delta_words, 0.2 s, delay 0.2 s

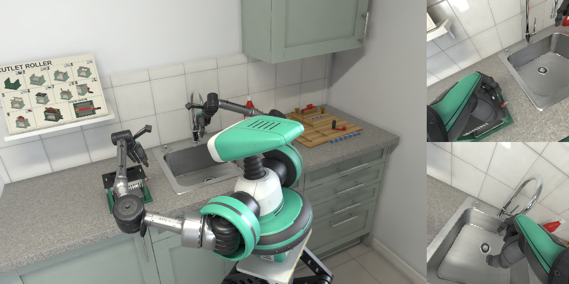R -112 669 1388, -17 98 1, -26 -6 96, 40, tips 15 9 125, 16 84 126, 6 43 74, -10 40 66, -22 39 60. L -346 696 1176, 29 95 10, 35 -1 -94, 37, tips 15 -21 125, 21 -73 125, 4 -72 126, -13 -73 122, -27 -75 109. Base. Camera 1805, -3 47 88, 100 7 0

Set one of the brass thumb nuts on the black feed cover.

R right 1 tipaway 0 open 1t500500500i500500500m500500500r500500499l500500500 L right 1 up 1 tipaway 0t500500500i500500500r500500500l500500500 B470444495
